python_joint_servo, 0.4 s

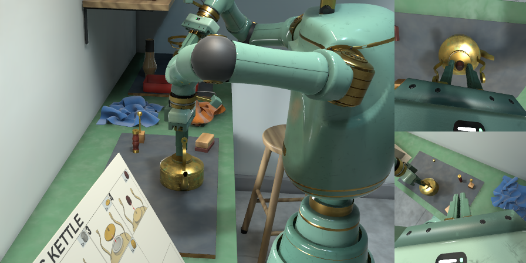R joints 67 58 -32 133 -131 102 -9, 461 -191 294, 49 45 -75, 67 -74 -1, 4. L joints 115 27 -116 111 -106 80 -132, 439 102 111, 0 -1 -100, 15 99 -1, 29. Torso joints 285. Base. Camera 360 1313 681, 3 -92 -39, -100 -5 4
right.servo_j([1.175, 1.007, -0.555, 2.317, -2.283, 1.780, -0.166])
right.gripper.move(0.004)
left.servo_j([1.999, 0.478, -2.024, 1.939, -1.853, 1.392, -2.307])
left.gripper.move(0.029)
torso.move(0.285)
base.move(0.000, 0.000, 0.000)

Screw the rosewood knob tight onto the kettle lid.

right.gripper.move(0.007)
left.servo_j([1.937, 0.503, -1.947, 1.943, -1.931, 1.473, -1.379])
